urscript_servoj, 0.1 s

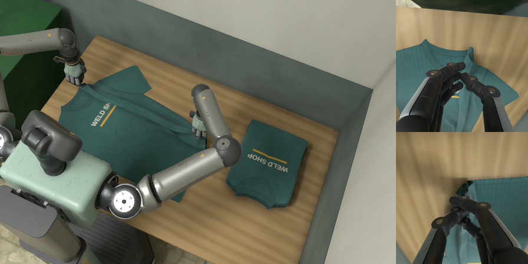R joints 113 44 -121 97 -74 13 -40, 551 -300 100, 0 -1 -100, -100 0 0, 0, tips 0 7 141, 23 -13 139, 0 20 152, -23 -12 140. L joints 113 45 -121 98 -74 14 -40, 549 300 103, 0 0 -100, 100 0 0, 0, tips 0 6 144, 23 -3 146, 0 -8 148, -23 -3 146. Torso joints 679. Base. Camera -246 -539 1671, 45 14 -88, 41 -91 6
servoj([1.9656, 0.7739, -2.1148, 1.6943, -1.2863, 0.2343, -0.6952]) # right
rq_move(255) # right
set_thumb([0.000, 0.007, 0.141]) # right
set_index([0.023, -0.013, 0.139]) # right
set_middle([0.000, 0.020, 0.152]) # right
set_ring([-0.023, -0.012, 0.140]) # right
servoj([1.9707, 0.7898, -2.1093, 1.7019, -1.2870, 0.2447, -0.7024]) # left
rq_move(255) # left
set_thumb([0.000, 0.006, 0.144]) # left
set_index([0.023, -0.003, 0.146]) # left
set_middle([0.000, -0.008, 0.148]) # left
set_ring([-0.023, -0.003, 0.146]) # left
set_torso([0.679])
set_base([0.000, 0.000, 0.0000])

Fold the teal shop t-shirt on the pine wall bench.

set_thumb([0.000, 0.024, 0.127]) # right
set_middle([0.000, -0.015, 0.137]) # right
servoj([1.9700, 0.7875, -2.1087, 1.7000, -1.2869, 0.2453, -0.7018]) # left
set_thumb([0.000, 0.007, 0.144]) # left
set_index([0.023, -0.005, 0.146]) # left
set_middle([0.000, -0.006, 0.147]) # left
set_ring([-0.023, -0.005, 0.146]) # left
set_base([0.000, 0.000, -0.0004])
